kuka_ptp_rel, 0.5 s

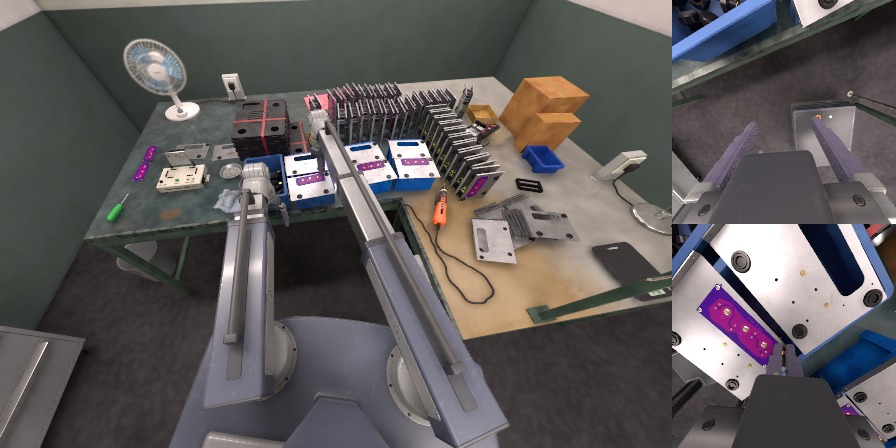R joints -24 192 204 0 -90 -40, 778 153 922, 0 0 -100, 90 -44 0, 5. L joints 15 11 38 0 -90 -15, 484 287 922, 0 0 -100, 0 -100 0, 80. Torso joints 671. Camera 32 9 1611, 56 6 -83, 11 -99 0

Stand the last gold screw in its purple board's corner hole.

R: PTP_REL {A1 -0.05, A2 -0.1, A3 -0.1, A4 -0.02, A5 -0.05, A6 0.04}
R: GRIP(19.8)
